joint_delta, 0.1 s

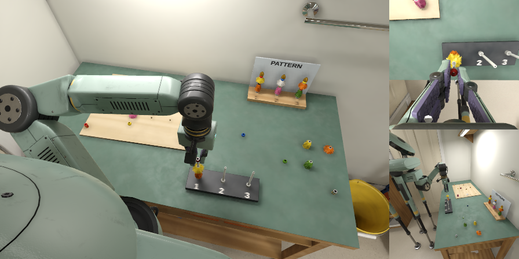R joints -62 111 59 137 53 93 97, 483 -77 155, 0 0 -100, 0 -100 0, 12. Torso joints 575. Base. Camera 178 -151 738, 56 15 -82, 22 -97 -2

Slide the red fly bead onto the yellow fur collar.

R501494512509512492497489 B500500500
